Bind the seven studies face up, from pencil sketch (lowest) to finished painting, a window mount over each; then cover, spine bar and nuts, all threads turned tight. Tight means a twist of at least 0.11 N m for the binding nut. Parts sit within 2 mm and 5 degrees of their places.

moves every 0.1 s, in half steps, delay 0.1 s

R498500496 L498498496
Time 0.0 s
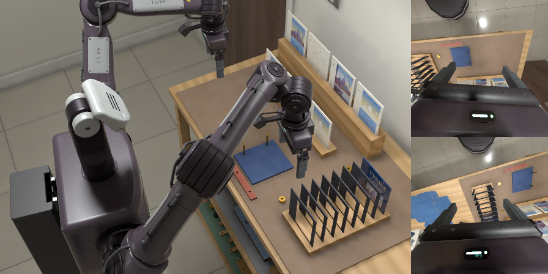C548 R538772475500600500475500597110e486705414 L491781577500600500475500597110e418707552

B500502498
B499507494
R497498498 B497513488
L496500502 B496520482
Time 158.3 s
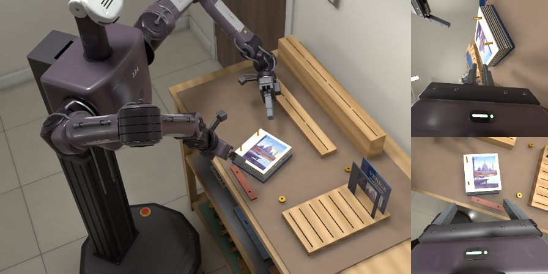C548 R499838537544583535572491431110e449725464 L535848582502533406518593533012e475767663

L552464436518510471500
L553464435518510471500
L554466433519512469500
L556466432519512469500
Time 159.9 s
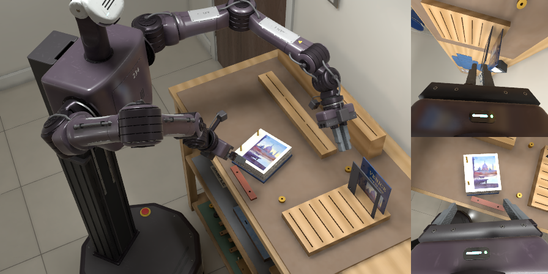C548 R499838537544583535572491431110e449725464 L588825522525570433589512545012e512764617

L514502488507504488500
hold
hold
hold
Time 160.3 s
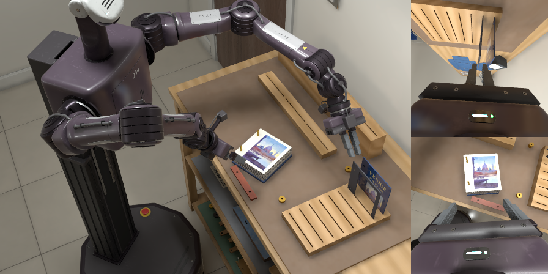C548 R499838537544583535572491431110e449725465 L593825519529571436591500542012e513763611

hold
hold
hold
L496500499
hold
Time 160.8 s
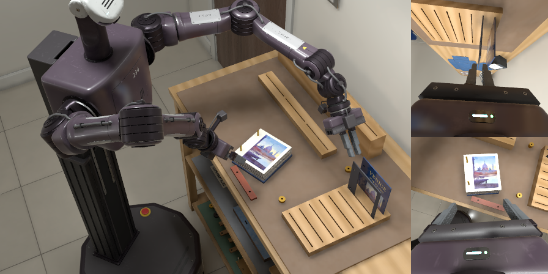C548 R499838537544583535572491431110e449725464 L592825519530571436591500542012e513763611

hold
hold
L503524487501500498504
L508550473
L507552475500500500500
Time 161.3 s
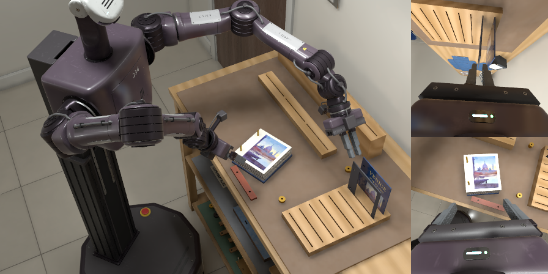C548 R499838537544583535572491431110e449725464 L593826518530571436591500542012e514764610

L505534484
L499516494
hold
L494496501
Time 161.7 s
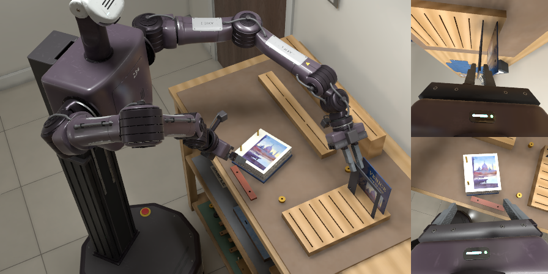C548 R499838537544583535572491431110e449725465 L595837514530571436591500542016e514769604

hold
hold
hold
hold
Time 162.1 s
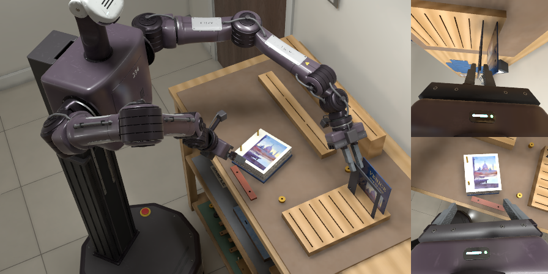C548 R499838537544583535572491431110e449725465 L595836514530571436591500542016e514769604

hold
hold
hold
L497496500
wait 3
L497498500500500500484
hold
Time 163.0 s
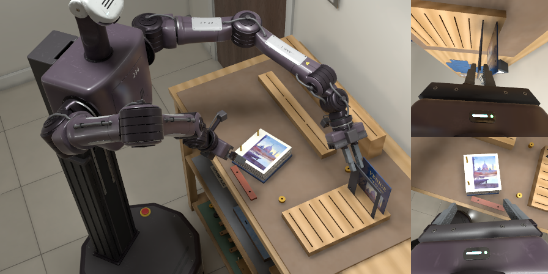C548 R499838537544583535572491431110e449725465 L595836514530571436591500542016e514769604

hold
hold
hold
hold
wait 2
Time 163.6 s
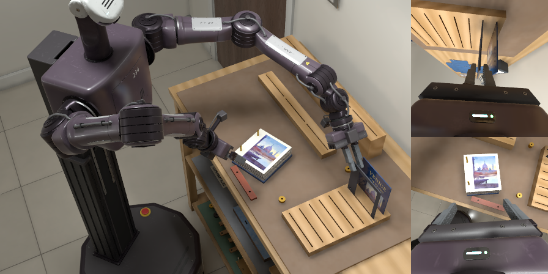C548 R499838537544583535572491431110e449725465 L595836514530571436591500542016e514769604

hold
hold
L496488499
L494470501
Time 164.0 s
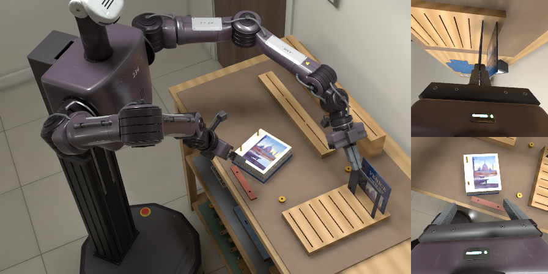C548 R499838537544583535572491431110e449725465 L595836514530571436591500542002e514769604

L496452499
L496444499
L487452507495498506500
L470472519485496519500
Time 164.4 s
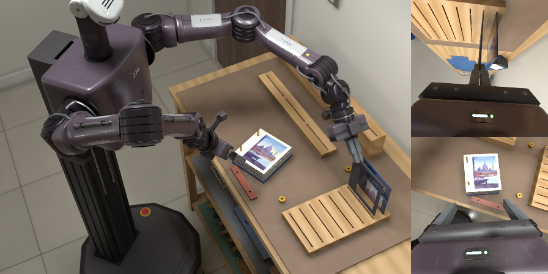C548 R499838537544583535572491431110e449725465 L594826514530571436591501542002e514765605

L456490534479494527500
L444498545478494531500e484516563
L437502552478494531500e476514573
L433504554477492530500
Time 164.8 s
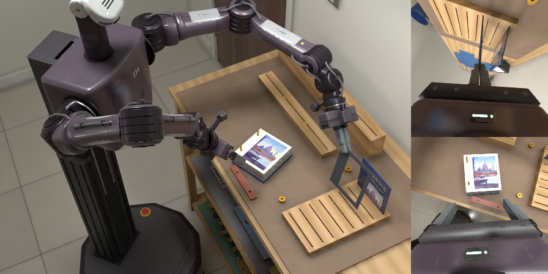C548 R499838537544583535572491431110e449725465 L585824522519565427586526545002e512766618

L430506554477492530500
L431508556477494530500
L432512558477494530500
L432512558477494530500
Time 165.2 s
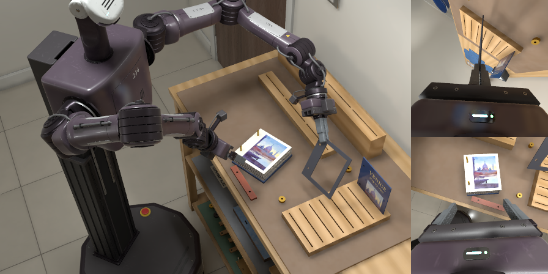C548 R499838537544583535572491431110e449725464 L570827535510555417574552543002e503771636

L432514558477494530500
L432516558478494531500
L432516558478494531500
L433518557477494530500
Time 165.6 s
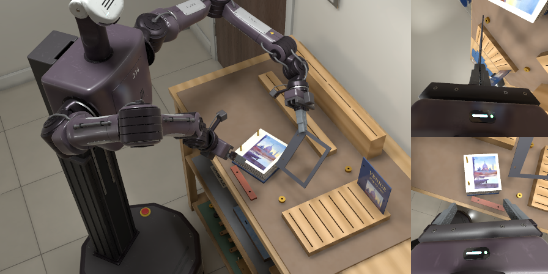C548 R499838537544583535572491431110e449725464 L556830549503541409557574536002e491774651

L436520557477492530500
L437522555477492530500
L440524555478494528500
L443526554477494530500
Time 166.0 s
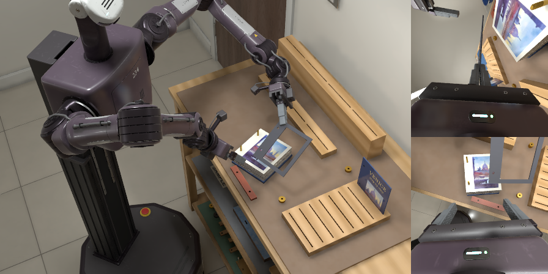C548 R499838537544583535572491431110e449725464 L542835561501525403535590524002e481772659

L446530550477492530500
L450538548477492530500
L461540538479494527500
L472540524483494522500e511548483
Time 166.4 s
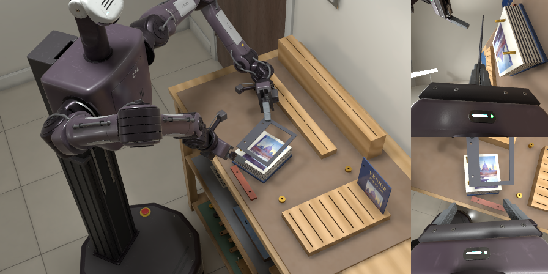C548 R499838537544583535572491431110e449725464 L531843573502509400512599509002e478773661

L484534511489496514500e513546480
L493526502
L497518498
L497510498
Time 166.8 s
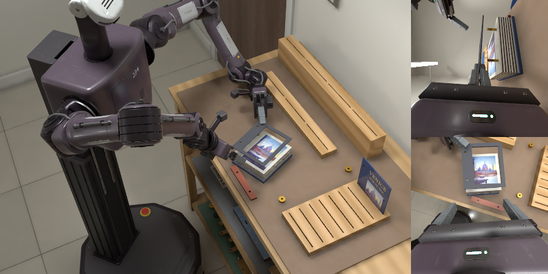C548 R499838537544583535572491431110e449725464 L528850575503503400503600503002e479782658

L498502499
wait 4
L498498499
hold
hold
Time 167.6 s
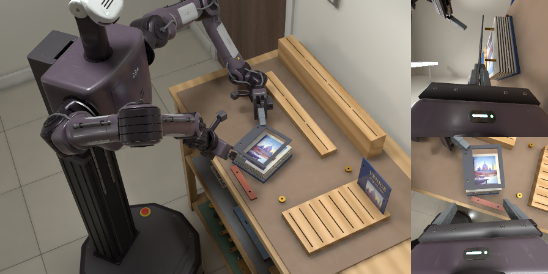C548 R499838537544583535572491431110e449725464 L529851575504503400504600503002e480783657

L497500498
L497502498
L498506499
L497508500
L496510499
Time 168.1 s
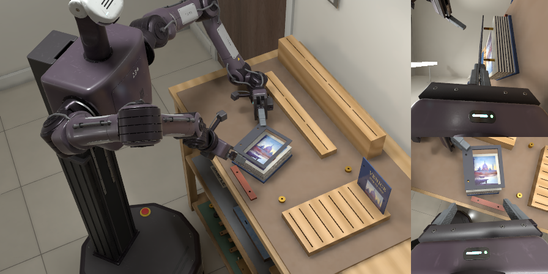C548 R499838537544583535572491431110e449725464 L529852575504503400504600503002e480784657

L497510498
L500508497505500504500
L498506499509500505500
L496502499508500503500
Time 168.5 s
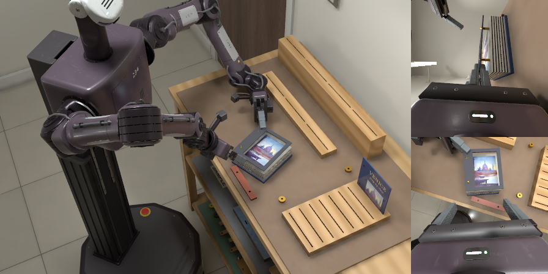C548 R499838537544583535572491431110e449725464 L529855575504504400502600504002e480785656

hold
L498498499
hold
L498498499500500500510
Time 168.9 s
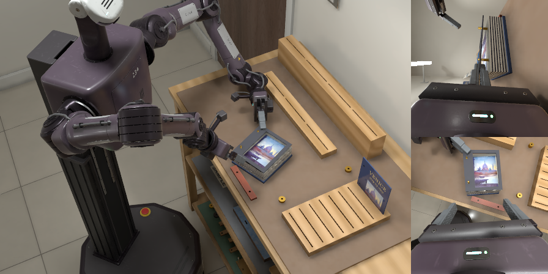C548 R499838537544583535572491431110e449725464 L529855575503507400501600507002e480783657

hold
hold
hold
hold
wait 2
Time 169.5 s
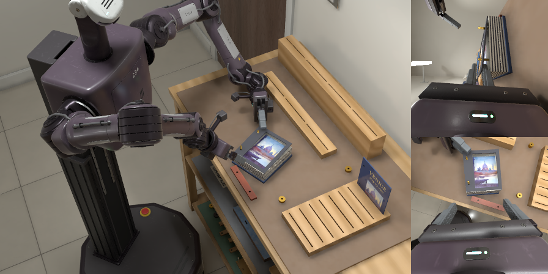C548 R499838537544583535572491431110e449725464 L529855575503507400500600507012e480783657

L496500499
L496502499
L497502500
hold
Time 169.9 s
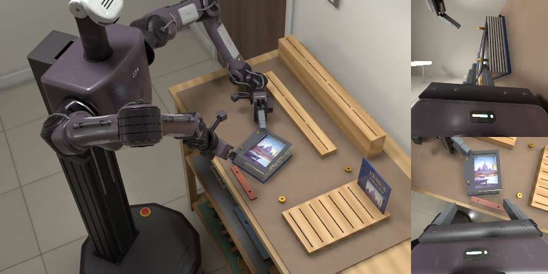C548 R499838537544583535572491431110e449725464 L529856575503507400500600507012e480783657

L499498502
L497498508
L496498528508500499500
L497496546516500499500
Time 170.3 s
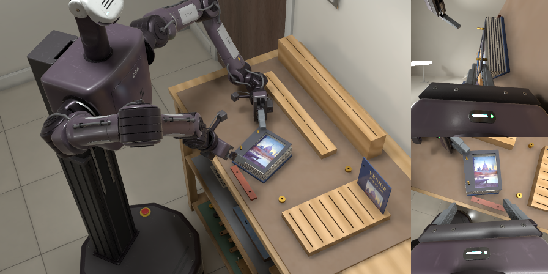C548 R499838537544583535572491431110e449725464 L528856577503508400500600508012e480784657

L495488559520500500500
L493484561520500500500
L496486538513500500500
hold
